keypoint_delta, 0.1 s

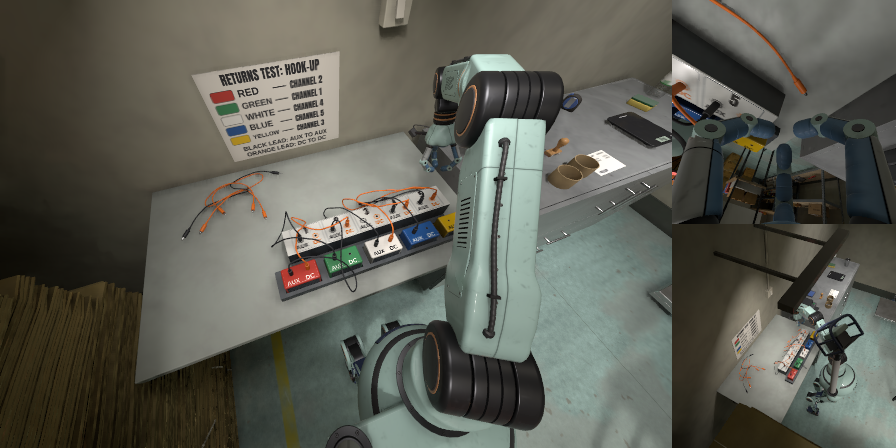R 334 536 550, 13 93 -34, 91 2 42, 24, tips 0 -20 133, 17 10 132, -17 10 133. Base. Camera 1503, 0 85 53, 100 0 0

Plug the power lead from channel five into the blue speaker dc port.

R500500499496500500504500504t500500500i500500501m500500500 B500500500
